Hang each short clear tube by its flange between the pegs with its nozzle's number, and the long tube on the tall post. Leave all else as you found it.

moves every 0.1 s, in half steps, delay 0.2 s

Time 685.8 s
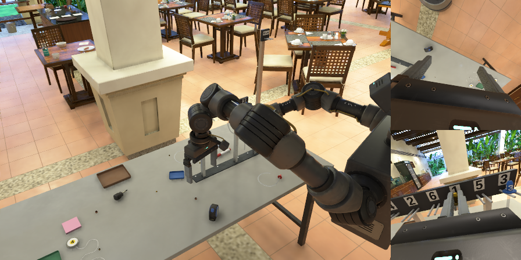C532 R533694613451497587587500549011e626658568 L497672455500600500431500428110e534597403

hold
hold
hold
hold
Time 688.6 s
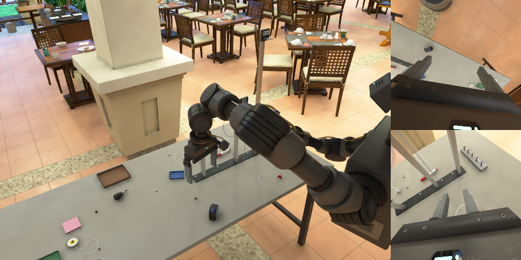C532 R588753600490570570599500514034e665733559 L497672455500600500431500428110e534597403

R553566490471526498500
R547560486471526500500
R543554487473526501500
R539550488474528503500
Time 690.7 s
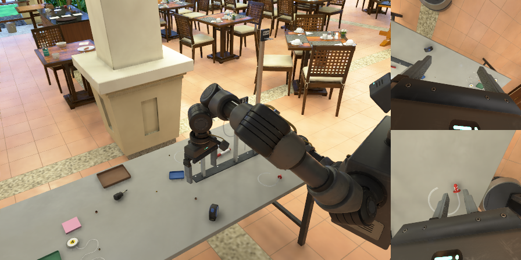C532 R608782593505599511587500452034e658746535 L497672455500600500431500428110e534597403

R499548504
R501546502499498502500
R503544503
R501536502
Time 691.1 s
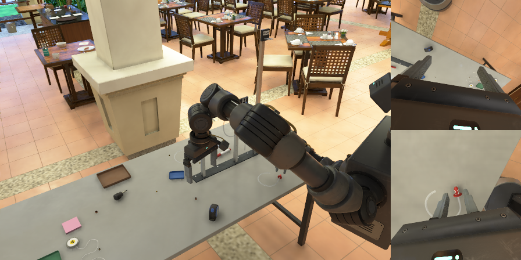C532 R608792594506599510587500452034e661746537 L497672455500600500431500428110e534597403

R501526502
hold
hold
hold
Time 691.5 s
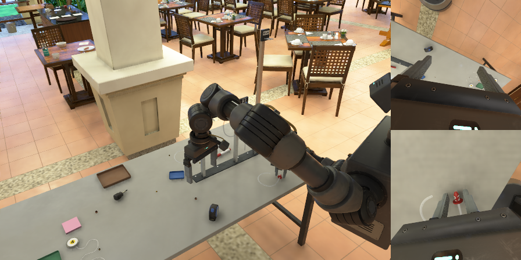C532 R609798594505599509588500452034e662746538 L497672455500600500431500428110e534597403

R501500498500500500466
hold
R500500500
hold
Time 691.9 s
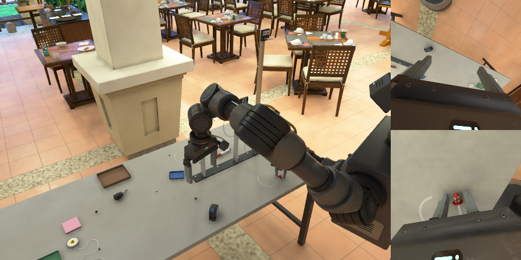C532 R609798594505599509588500452029e663746538 L497672455500600500431500428110e534597403

hold
hold
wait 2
R498488501505494497500
R493476502512486495500
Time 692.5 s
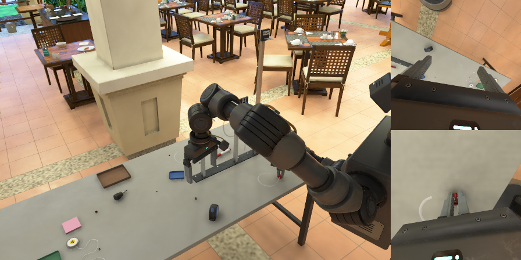C532 R609798594505599509588500452011e662746538 L497672455500600500431500428110e534597403

R489462503517478492500
R487454503521472491500
R482448503523468492500
R482446503524468494500
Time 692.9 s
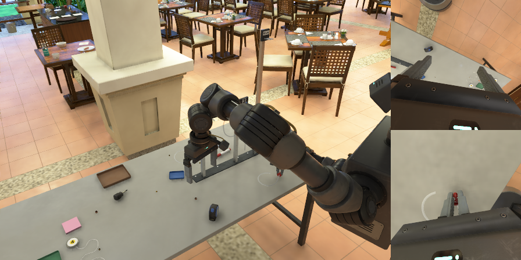C532 R607791595508597521594500465011e664746540 L497672455500600500431500428110e534597403

R480442505524470494500
R481440503526470495500
R475438501528470497500
R473436501530470498500
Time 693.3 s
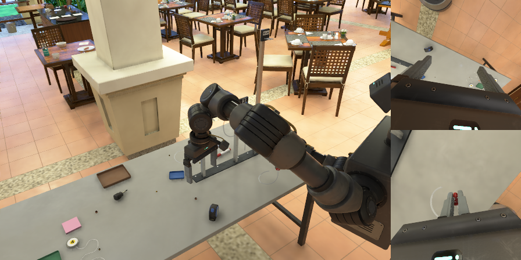C532 R603780596505592540599500486011e667745543 L497672455500600500431500428110e534597403

R471432500529472500500
R471428500529474502500
R467424499531474502500
R461420498532476505500
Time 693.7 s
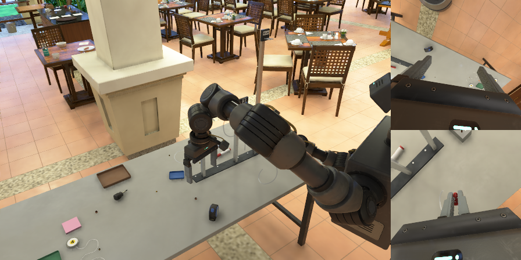C532 R597766595496581558600501507011e670742550 L497672455500600500431500428110e534597403

R452418495531476507500
R444416493531476507500
R432414492531476508500
R422412491531476508500
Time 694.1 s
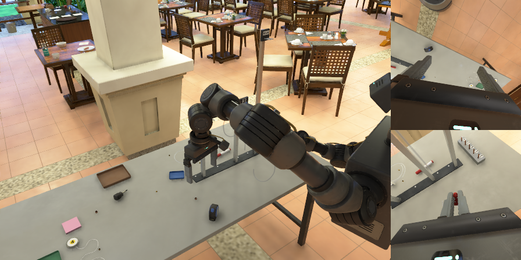C532 R588749594482565573597501524011e668734560 L497672455500600500431500428110e534597403

R414414489528476510500
R409416485528476512500
R405418484525478513500
R400418485523478513500
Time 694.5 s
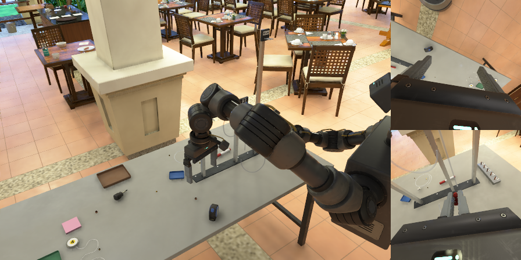C532 R571732592465547581592500540011e658717571 L497672455500600500431500428110e534597403

R399422483522478512500
R401424483522478512500
R399426483523478515500
R399424483523478515500
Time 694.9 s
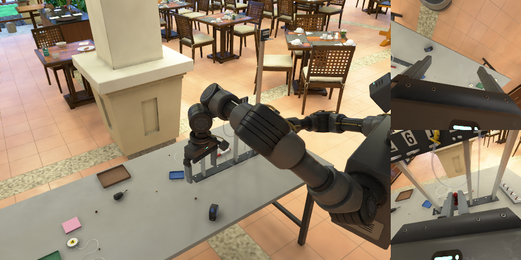C532 R550716589449529581585501553011e643690577 L497672455500600500431500428110e534597403

R401426483521478514500
R403430482519478515500
R411436484517478515500
R422444483515480514500
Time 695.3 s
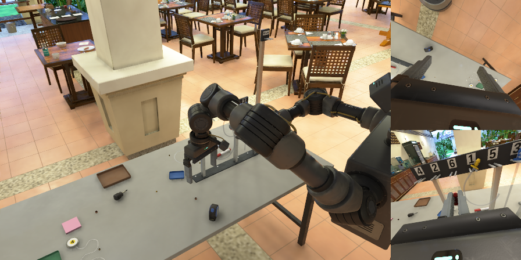C532 R530701586436510576576500565011e628662571 L497672455500600500431500428110e534597403

R438458485511484511500
R456470488508488508500
R477486494
hold
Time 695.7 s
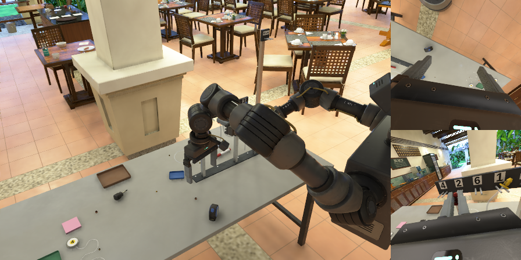C532 R517691584427498569569500573011e620651562 L497672455500600500431500428110e534597403

R501502498
hold
hold
hold
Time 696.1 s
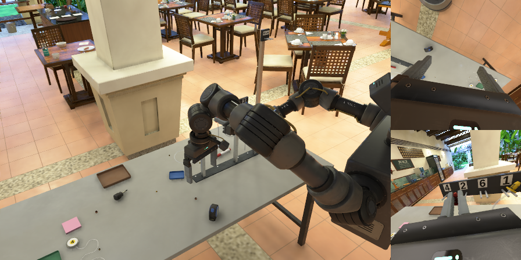C532 R516691583426498568568500574011e620651561 L497672455500600500431500428110e534597403

hold
hold
hold
hold
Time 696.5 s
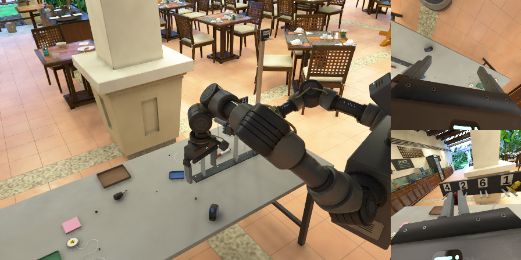C532 R515691583426498568568500574011e620651561 L497672455500600500431500428110e534597403

hold
hold
hold
hold
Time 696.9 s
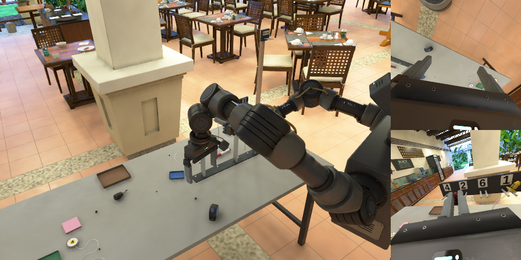C532 R515691583427498568568500574011e620651561 L497672455500600500431500428110e534597403

R489504518
R480508536502498501500
R473508545
R474506541
R477506537
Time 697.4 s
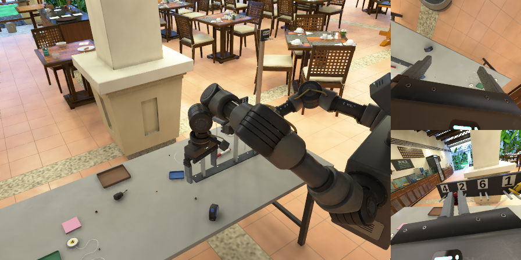C532 R512692589426497567567500574011e618653559 L497672455500600500431500428110e534597403

R481506530
R486508521
R492510512
Re501514504
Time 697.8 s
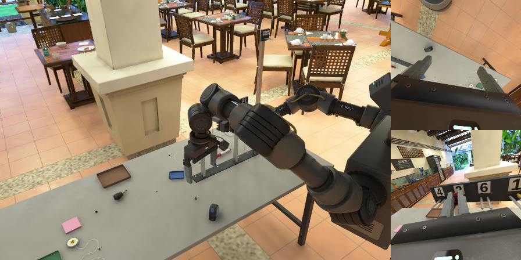C532 R508693595426497567567500574011e616656557 L497672455500600500431500428110e534597403

R499504502500500500519
hold
hold
hold
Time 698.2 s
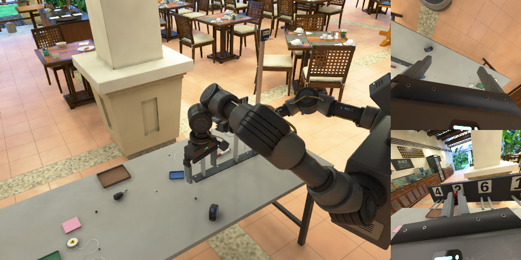C532 R507694596426497567567500574011e616658558 L497672455500600500431500428110e534597403

hold
hold
hold
hold
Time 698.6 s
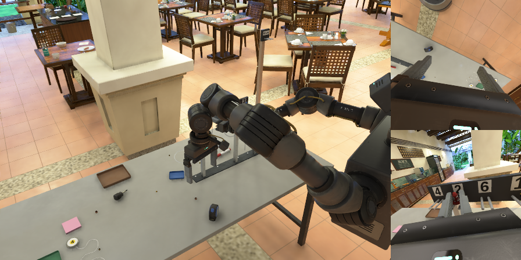C532 R507695596426497567567500574030e616658558 L497672455500600500431500428110e534597403

hold
hold
hold
hold
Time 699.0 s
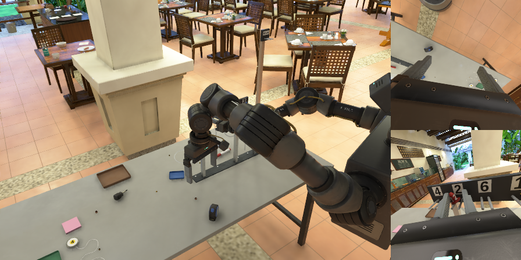C532 R507695596426497567567500574030e616658558 L497672455500600500431500428110e534597403

R516496488
R531492471
R539488457
R538486446
